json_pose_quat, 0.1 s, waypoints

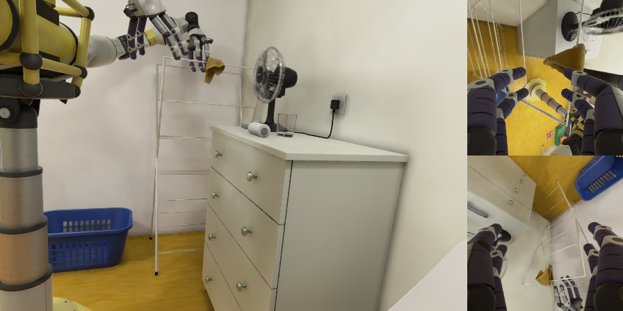R 417 272 1259, 25 39 -88, -84 54 0, 202, tips 29 -117 235, 29 116 235, -29 116 235, -29 -116 235. L 602 791 1299, 21 -54 -82, 17 -80 57, 89, tips 30 56 235, 29 -59 235, -29 -57 235, -29 56 235. Camera 595 -1080 1067, 13 98 -17, 99 -12 8
{"right": {"position": [0.417, 0.272, 1.259], "rotation": [0.212, -0.465, 0.852, 0.115], "gripper": 0.202, "thumb": [0.029, -0.117, 0.235], "index": [0.029, 0.116, 0.235], "middle": [-0.029, 0.116, 0.235], "ring": [-0.029, -0.116, 0.235]}, "left": {"position": [0.602, 0.791, 1.299], "rotation": [0.294, 0.946, 0.114, 0.073], "gripper": 0.089, "thumb": [0.030, 0.056, 0.235], "index": [0.029, -0.059, 0.235], "middle": [-0.029, -0.057, 0.235], "ring": [-0.029, 0.056, 0.235]}}

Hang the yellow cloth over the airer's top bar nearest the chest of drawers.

{"right": {"position": [0.417, 0.271, 1.259], "rotation": [0.215, -0.468, 0.849, 0.118]}, "left": {"position": [0.604, 0.797, 1.320], "rotation": [0.261, 0.954, 0.118, 0.085], "gripper": 0.099, "thumb": [0.030, 0.062, 0.235], "index": [0.029, -0.062, 0.235], "middle": [-0.029, -0.064, 0.235], "ring": [-0.029, 0.064, 0.235]}}
